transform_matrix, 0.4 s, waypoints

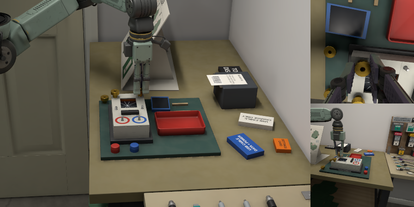R 575 -299 101, 0 0 -100, -30 -95 0, 22. Camera -84 -1502 767, 45 76 -47, 87 -50 2
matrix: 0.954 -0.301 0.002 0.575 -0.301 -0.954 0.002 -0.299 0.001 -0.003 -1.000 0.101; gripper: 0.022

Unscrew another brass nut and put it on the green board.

matrix: 0.770 0.638 -0.001 0.574 0.638 -0.770 0.002 -0.300 0.001 -0.002 -1.000 0.104; gripper: 0.000
